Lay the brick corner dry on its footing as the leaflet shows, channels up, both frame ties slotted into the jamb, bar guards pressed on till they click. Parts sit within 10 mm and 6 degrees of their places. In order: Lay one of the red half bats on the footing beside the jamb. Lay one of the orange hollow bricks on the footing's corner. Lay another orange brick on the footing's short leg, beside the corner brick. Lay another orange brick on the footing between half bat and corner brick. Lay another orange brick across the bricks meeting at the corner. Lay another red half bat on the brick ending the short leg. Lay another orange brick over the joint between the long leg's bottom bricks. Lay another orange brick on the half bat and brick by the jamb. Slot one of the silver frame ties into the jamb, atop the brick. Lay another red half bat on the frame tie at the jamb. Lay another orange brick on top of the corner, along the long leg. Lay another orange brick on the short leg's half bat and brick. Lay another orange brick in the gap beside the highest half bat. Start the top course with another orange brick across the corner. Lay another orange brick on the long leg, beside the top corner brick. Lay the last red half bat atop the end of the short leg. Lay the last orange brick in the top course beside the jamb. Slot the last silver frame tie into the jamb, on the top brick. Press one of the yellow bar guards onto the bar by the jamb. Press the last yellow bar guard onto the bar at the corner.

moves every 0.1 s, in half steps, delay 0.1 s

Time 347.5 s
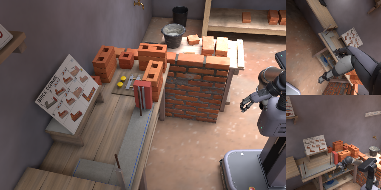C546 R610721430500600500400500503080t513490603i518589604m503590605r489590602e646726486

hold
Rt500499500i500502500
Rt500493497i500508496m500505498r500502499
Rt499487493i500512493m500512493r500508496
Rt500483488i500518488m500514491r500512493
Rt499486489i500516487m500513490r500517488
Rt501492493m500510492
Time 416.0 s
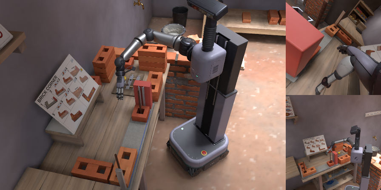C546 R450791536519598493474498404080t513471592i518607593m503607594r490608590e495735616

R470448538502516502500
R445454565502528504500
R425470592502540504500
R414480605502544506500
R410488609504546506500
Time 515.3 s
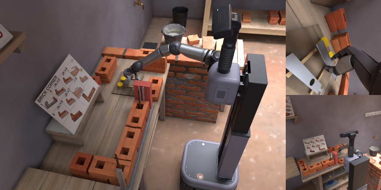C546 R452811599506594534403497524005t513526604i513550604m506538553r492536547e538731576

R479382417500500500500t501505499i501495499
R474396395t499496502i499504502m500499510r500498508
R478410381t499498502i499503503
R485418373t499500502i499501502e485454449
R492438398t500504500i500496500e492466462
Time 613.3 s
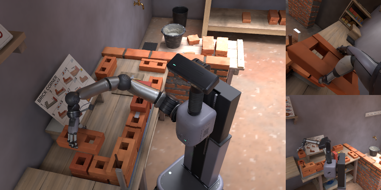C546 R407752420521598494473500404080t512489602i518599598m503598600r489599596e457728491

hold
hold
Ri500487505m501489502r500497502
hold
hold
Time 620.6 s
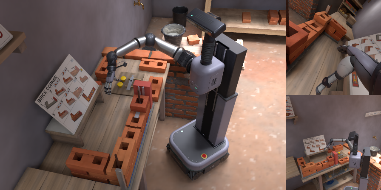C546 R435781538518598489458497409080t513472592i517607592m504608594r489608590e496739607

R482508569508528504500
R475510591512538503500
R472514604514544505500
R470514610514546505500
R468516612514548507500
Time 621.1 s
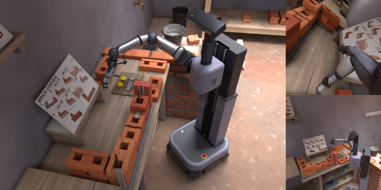C546 R430783555513599492437502422080t513472592i517607592m504608594r489608590e501740615

R468516612516548507500
R466516612516548505500
R468516612516548505500
R468516612516548505500e517528525
R468516612516548507500
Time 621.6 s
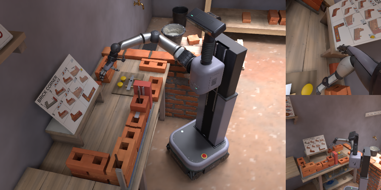C546 R423787578508600499415506448080t513472592i517607592m504608594r489608590e506744622

R466514612516548507500
R466514612516548507500
R466516612514548505500
R466516612514548505500
R466516612514548505500
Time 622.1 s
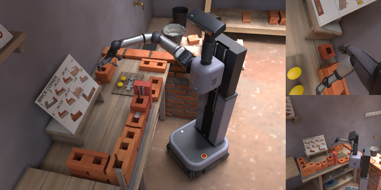C546 R416790601505600506402506479080t513472592i517607592m504608594r489608590e508747624

R466516612516548505500
R466514610516546507500
R466516610516546507500
R468524608516546507500
R469534602514544505500
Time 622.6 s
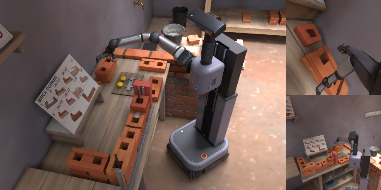C546 R409794624505599515401503512080t513472592i517607592m504608594r489608590e504745621

R478544573512532505500
R486550543
R495540516504508502500
hold
hold
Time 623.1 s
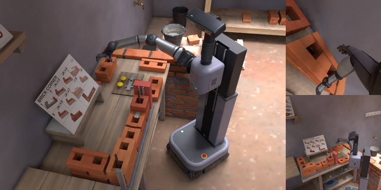C546 R406803634506598519404501526080t513472592i517607592m504608594r489608590e500746616

hold
hold
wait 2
R504518498
R506538498502500502500
R506554498
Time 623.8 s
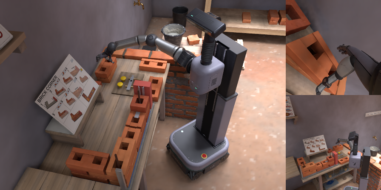C546 R406805634506598519404500527080t513472592i517607592m504608594r489608590e499747616

R504556500
R504540500
hold
hold
hold
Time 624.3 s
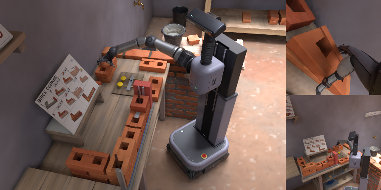C546 R406813634505598520404500527080t513472592i517607592m504608594r489608590e499749615

hold
R502498498t500505504i500494504m500494504r500495504
hold
R502498498i500497503m500494504r500495504
Ri500501499m500495503r500495504
Rt500501501m500499501r500495504
Rt500502501m500500499r500499500
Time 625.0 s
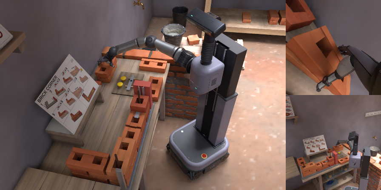C546 R406813634505598520404499526080t513477596i517605594m504602598r489602596e499749615

Rt500503502m500500499
Rt500503502
Rt500503502
Rm499500500
Rr501500500
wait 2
Ri500499501
Rt500510503i500494503m500496501r500498501
Rt501522506i500487506m500492502r500496502
Rt502530506i500483507m500490503r500495502
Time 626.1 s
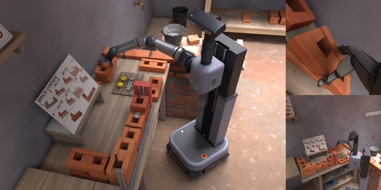C546 R406813634505598520404500527080t513487600i517603595m503602597r489602595e499749615

Rm500490503r500494502
Ri500484506m500489503
R502498498t501524504
R504494498
R504492498500502500500
R504490498
R504486498
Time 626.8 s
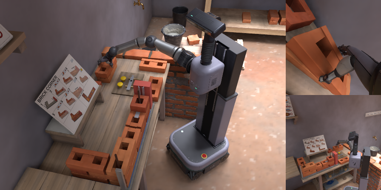C546 R406813634505598520404500527080t513491602i518601595m503601598r489601595e499749615

R504480498
R504474498
R504458498e502494506
R504438496t498523504r500496502e507492510
R505408490
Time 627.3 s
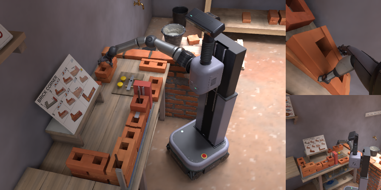C546 R406811634506598520404501527080t516490602i518600596m503599598r490599596e500748616

R511372477t495524503m500491502r501496502
R518360457
R528364428
R541388402
R548414383502498500500
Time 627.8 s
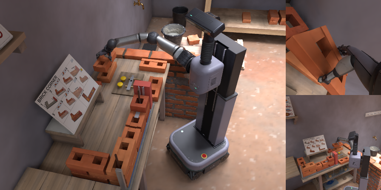C546 R408790627506598520404500527080t514489602i518599596m504599599r490599596e504742620

R553434371e515484509
R555444365e506482500
R555450363e502476492
R555450363e497462480
R555450363t496525504i499488505r501496502e492454470
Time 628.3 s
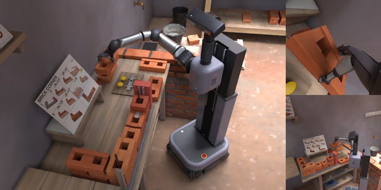C546 R417780603506598520404500527080t514489602i518599596m504599599r490599596e506737620

R555452363e490448460
R555452363e487446453
R557452363500498500500r500495502e487444447
R557452363e487442439
R557452363e488442431
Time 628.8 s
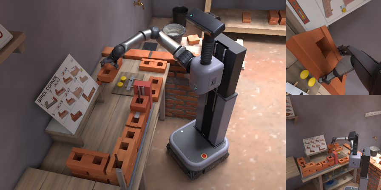C546 R427772576506598520403500526080t513489602i518600597m504599599r490599597e504727611

R555452365
R555452365
R555452365
R555452365
R555452365e495464406
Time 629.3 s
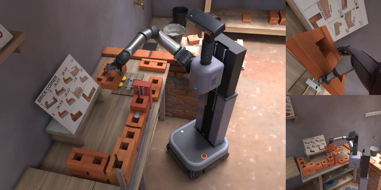C546 R437765549506598521403500526080t513489602i518600597m504599599r490599597e502716594

R555452365500498502500e497470402
R555452365
R555452365
R555452365i500489504r501495502
R555452365
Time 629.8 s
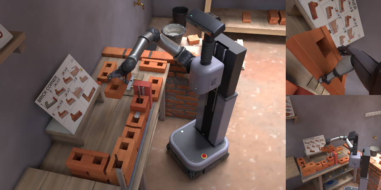C546 R446758522505598521403500525080t513489602i518600597m504599599r490599597e502710573

R555452367498498500500e518498385
R555454367
R555454367
R555454367
R555456367
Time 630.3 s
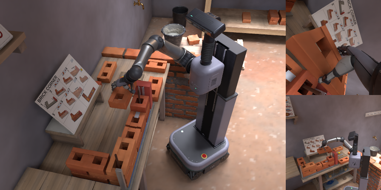C546 R456751495506598520403500524080t513489602i518600597m504599599r491599597e507711549

R555464369
R548486391
R534512428
R518524467
hold
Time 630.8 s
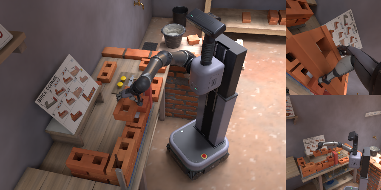C546 R465749473506598521403501524080t513489602i518599597m504599599r491599597e516721527

hold
R504494504
hold
hold
hold
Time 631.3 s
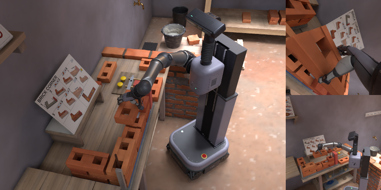C546 R465752472505598520403500524080t513489602i518599597m504599599r491599597e515721528

hold
hold
R506488506
R506488508
R506488508
hold
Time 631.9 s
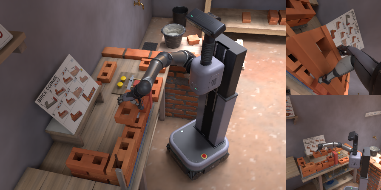C546 R465752473505598520403500524080t513489602i518599597m504599599r491599597e515720529

hold
hold
R506506504506498502500e492510500
R506526504510498503500e490514501
R506566504510498503500e480516505
R504598502
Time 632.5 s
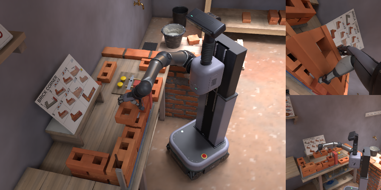C546 R465755473505597523403499523080t513489602i518599597m504599599r491599597e513721529

R504624502
R504630502t498526504i499490504m499491502r500495502
R504620502
R506602502
R506576502e484534495
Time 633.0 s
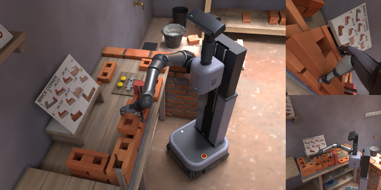C546 R465781473504597525403498523080t514489602i518600597m504599599r490599597e508727530

R506556502e488528495
R504536502
R504522502
hold
Rt496526504
